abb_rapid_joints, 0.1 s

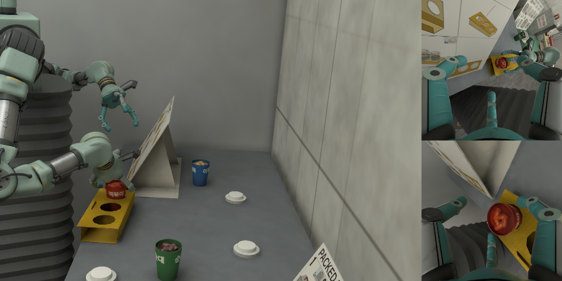R joints -25 38 2 133 -135 70 -57, 309 -191 103, 42 65 -63, -35 -53 -77, 98, tips 0 -57 147, 49 29 147, -49 28 147. L joints 38 44 -51 130 -124 66 -40, 385 23 229, 13 -81 -57, -4 -58 81, 98, tips 0 57 147, 49 -28 147, -49 -28 147. Torso joints 469. Base. Camera -73 -1619 683, 42 86 -29, 91 -42 6
T_ROB_R: MoveAbsJ [-24.5,37.8,2.0,133.5,-134.6,70.0,-57.1], vmax, fine, tool0;
T_ROB_R: g_MoveTo 98.0;
T_ROB_R: Set_thumb [0.0,-56.9,146.6];
T_ROB_R: Set_index [49.5,28.9,146.8];
T_ROB_R: Set_middle [-49.2,28.3,146.7];
T_ROB_L: MoveAbsJ [38.3,43.6,-51.1,129.5,-124.3,65.6,-40.5], vmax, fine, tool0;
T_ROB_L: g_MoveTo 98.0;
T_ROB_L: Set_thumb [0.0,57.4,147.1];
T_ROB_L: Set_index [49.5,-28.5,147.0];
T_ROB_L: Set_middle [-48.9,-28.3,147.0];
Set_torso [469.1];
Set_base [0.0,0.0,0.0];

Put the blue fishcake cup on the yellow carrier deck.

T_ROB_R: MoveAbsJ [-25.0,41.4,7.0,136.5,-130.8,72.4,-55.2], vmax, fine, tool0;
T_ROB_R: g_MoveTo 98.4;
T_ROB_R: Set_thumb [0.0,-56.3,146.8];
T_ROB_R: Set_index [50.0,29.1,146.8];
T_ROB_R: Set_middle [-49.8,28.4,146.6];
T_ROB_L: g_MoveTo 98.5;
T_ROB_L: Set_thumb [0.0,57.1,147.2];
T_ROB_L: Set_index [49.7,-28.7,147.0];
T_ROB_L: Set_middle [-49.3,-28.5,147.0];
Set_base [0.2,0.1,0.0];
